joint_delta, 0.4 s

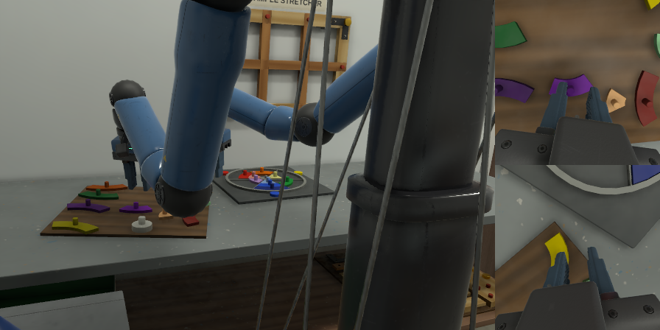R joints -32 40 65 -6 -104 75, 586 70 76, 7 -8 -100, -71 -71 1, 28. L joints 13 12 110 10 -113 -41, 507 280 78, 17 -12 -98, -54 -84 1, 28. Torso joints 676. Base. Camera -544 402 409, 90 -35 -26, -35 -94 4

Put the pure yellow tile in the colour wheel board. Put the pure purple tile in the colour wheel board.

R501578356552557510500 L505498504490501521500 B500500500
